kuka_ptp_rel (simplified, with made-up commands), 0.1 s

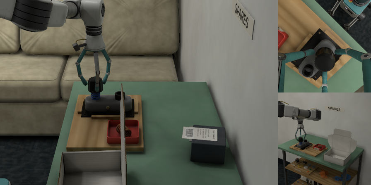R joints 76 25 -100 100 75 -77 -20, 541 -19 128, 0 0 -100, -14 99 0, 65, tips 0 -38 199, 33 19 199, -34 20 200. Torso joints 488. Base. Camera 557 -1605 862, 9 90 -44, 100 -9 1

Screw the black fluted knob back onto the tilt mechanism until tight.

PTP_REL {A1 0.79, A2 -0.18, A3 -0.86, A4 -0.15, A5 0.81, A6 0.68, A7 -12.14}
